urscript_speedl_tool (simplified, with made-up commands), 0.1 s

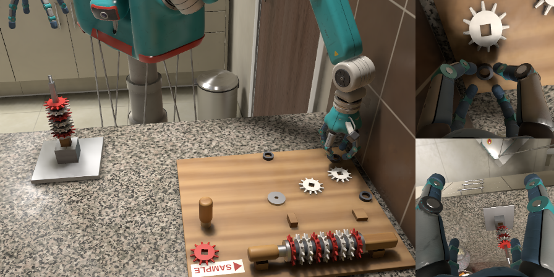R -430 390 1063, 0 100 0, 71 0 -70, 126, tips 0 -73 123, 72 0 123, 0 72 123, -72 0 123. L 320 649 839, 1 100 1, -73 1 -68, 36, tips 0 25 123, 24 0 123, 0 -24 123, -24 0 123. Base. Camera 1568, 0 59 81, 100 0 0

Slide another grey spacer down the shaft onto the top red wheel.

right: speedl(in_tool([0.000, 0.000, 0.000, 0.00, 0.00, 0.00]), a=5)
right: rq_move(0)
right: set_thumb([0.000, 0.000, 0.000])
right: set_index([0.000, 0.000, 0.000])
right: set_middle([0.000, 0.000, 0.000])
right: set_ring([0.000, 0.000, 0.000])
left: speedl(in_tool([0.001, -0.002, 0.046, 0.00, 0.00, 0.00]), a=5)
left: rq_move(184)
left: set_thumb([0.000, 0.000, 0.000])
left: set_index([0.000, 0.000, 0.000])
left: set_middle([0.000, 0.000, 0.000])
left: set_ring([0.000, 0.000, 0.000])
set_base([0.000, 0.000, 0.00])
